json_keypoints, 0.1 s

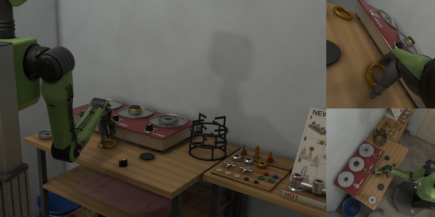R 521 -131 826, 1 -8 -100, 98 20 0, 96, tips 15 -11 124, 24 104 125, 6 104 125, -10 40 66. Base. Camera -1132 -932 1559, 91 29 -30, 31 -95 2
{"arm": {"points": [518.9, -121.3, 946.0, 463.7, -142.1, 826.6, 577.4, -119.2, 826.3], "thumb": [15.1, -10.5, 123.6], "index": [24.0, 104.4, 124.8], "middle": [6.2, 104.0, 125.1], "ring": [-10.1, 40.2, 66.0]}, "base": [0.0, 0.0, 0.000]}

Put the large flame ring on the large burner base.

{"arm": {"points": [519.1, -121.4, 935.3, 466.7, -141.1, 815.9, 574.3, -120.3, 815.5], "thumb": [15.1, -4.0, 124.5], "index": [24.0, 99.8, 125.8], "middle": [6.2, 99.0, 125.1], "ring": [-10.0, 40.2, 66.1]}}
